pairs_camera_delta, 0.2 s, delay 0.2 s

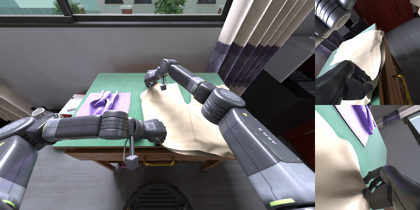R -38 -135 714, 5 25 97, -99 -9 8, 0, tips 18 48 120, 30 59 125, 4 63 126, -12 57 122, -27 58 110. L 3 152 448, 9 62 78, -93 34 -16, 0, tips 18 -47 123, 22 -58 128, 4 -50 127, -13 -47 122, -27 -49 109. Base. Head 0 39. Camera 632, 0 -65 -76

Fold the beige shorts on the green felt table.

R: position x=+2 y=+6 z=+5 rotation rx=-0.4 ry=+0.4 rz=-0.5 thumb thumb_x=+2 thumb_y=+28 thumb_z=-17 index index_x=-10 index_y=-20 index_z=-9 middle middle_x=+1 middle_y=-15 middle_z=-7 ring ring_x=+0 ring_y=-2 ring_z=+0 little little_x=+0 little_y=-1 little_z=+0 | L: position x=+0 y=+0 z=+0 rotation rx=-0.1 ry=+0.0 rz=+0.1 thumb thumb_x=+4 thumb_y=-39 thumb_z=-27 index index_x=-4 index_y=+32 index_z=-15 middle middle_x=+2 middle_y=+15 middle_z=-10 ring ring_x=+0 ring_y=+0 ring_z=+0 little little_x=+0 little_y=+0 little_z=+0 | base forward=+0 left=+0 turn_left=+0.0
